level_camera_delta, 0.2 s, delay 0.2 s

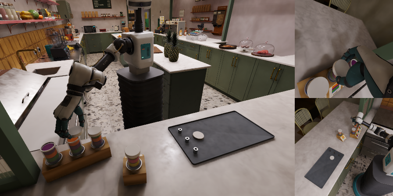R -293 381 446, 0 100 0, -42 0 -91, 50, tips 15 15 124, 24 80 125, 6 80 125, -10 43 56, -22 42 51. Base. Camera 580, -1 48 88, 100 2 0

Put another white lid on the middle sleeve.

R502499500500500500485t501522496i499489499m500489498r500499500l500500500 B498497484
